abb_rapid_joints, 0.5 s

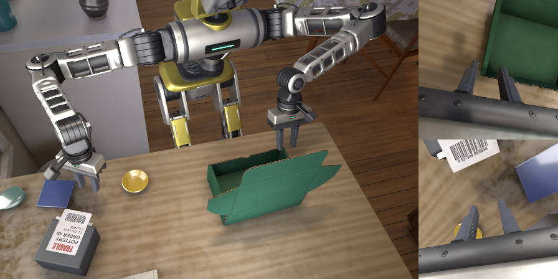R joints 126 98 -117 109 -96 92 -128, 350 -486 94, 15 -5 -99, -63 -77 -6, 34. L joints 122 32 -115 121 -93 68 -96, 425 92 123, 38 -2 -93, -6 -100 0, 34. Torso joints 296. Base. Camera 882 -389 952, -53 26 -81, 36 93 6
T_ROB_R: MoveAbsJ [126.4,97.6,-116.9,109.4,-95.9,92.3,-128.2], vmax, fine, tool0;
T_ROB_R: g_MoveTo 34.3;
T_ROB_L: MoveAbsJ [121.7,32.0,-114.7,120.5,-92.9,67.8,-95.7], vmax, fine, tool0;
T_ROB_L: g_MoveTo 33.9;
Set_torso [295.8];
Set_base [0.0,0.0,0.0];

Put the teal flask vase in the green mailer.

T_ROB_R: MoveAbsJ [129.9,101.6,-116.9,88.2,-99.0,98.0,-140.9], vmax, fine, tool0;
Set_base [0.0,0.1,0.0];
